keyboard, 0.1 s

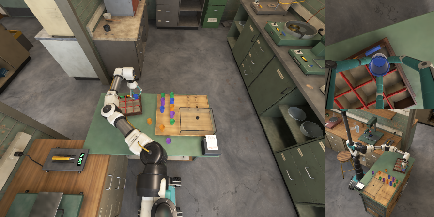R -255 989 747, 0 100 0, 66 0 -75, 40, tips 0 -27 199, 22 12 200, -23 13 199. Base. Head -88 58. Camera 1050, 0 85 52, 100 0 0

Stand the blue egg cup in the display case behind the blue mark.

> a1 w1 x15 thumb 0 -1 0
